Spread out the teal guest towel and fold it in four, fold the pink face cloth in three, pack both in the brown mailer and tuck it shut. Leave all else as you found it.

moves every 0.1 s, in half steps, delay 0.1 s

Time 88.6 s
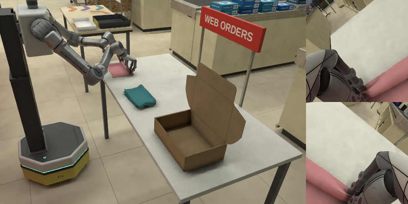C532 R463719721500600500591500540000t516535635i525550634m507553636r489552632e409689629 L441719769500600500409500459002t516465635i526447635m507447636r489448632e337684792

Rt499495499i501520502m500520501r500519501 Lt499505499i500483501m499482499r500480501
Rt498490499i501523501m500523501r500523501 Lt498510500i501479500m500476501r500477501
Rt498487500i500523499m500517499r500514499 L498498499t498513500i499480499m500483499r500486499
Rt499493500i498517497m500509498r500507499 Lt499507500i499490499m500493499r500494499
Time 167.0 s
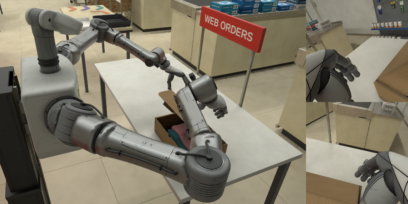C532 R558651480477592533593510536082t511502634i525600636m506600636r488601632e536616365 L545680572509597476403514518069t512492634i525406636m507406636r489406631e433606599

R451492602467486507500 L564520466531554496500
R449498605469488507500 L563524461531554493500
R447504604469490507500e519470654 L563524458529552492500
R446504602469492507500e506468659 L563524458527552491500
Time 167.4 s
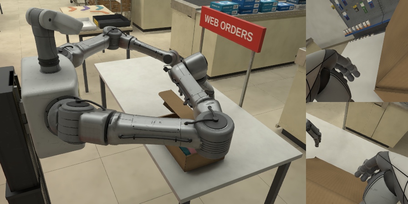C532 R548651500470595509588524540082t511502634i525600636m506600636r488601632e543610395 L559686565507600493418510556069t512492634i525406636m507406636r489406631e450615591

R447502601469492507500e493472659 L562522459527550491500
R451502596472490506500e482478648 L559522463525546491500
R460502575478492506500e478484617 L546516470521538493500
R472500549485496503500e480490578 L530510478515526494500
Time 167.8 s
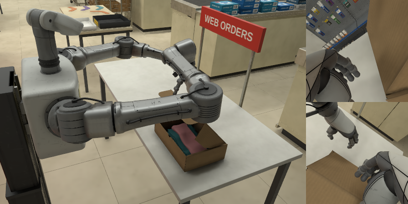C532 R538652519465593487584537539082t511502634i525600636m506600636r488601632e540604425 L571691559513599506441502581069t512492634i525406636m507406636r489406631e466623579

R486498522 L513502487508512496500
R492498504 L502498491504504498500
R497498498
hold
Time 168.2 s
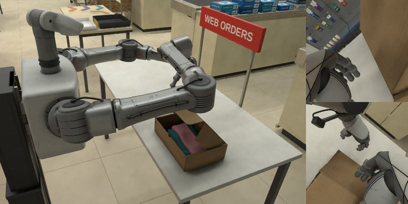C532 R536652522465592484584539538082t511502634i525600636m506600636r488601632e538603430 L573691558515598509446500584069t512492634i525406636m507406636r489406631e469623576

hold
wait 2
R499498494
hold
hold
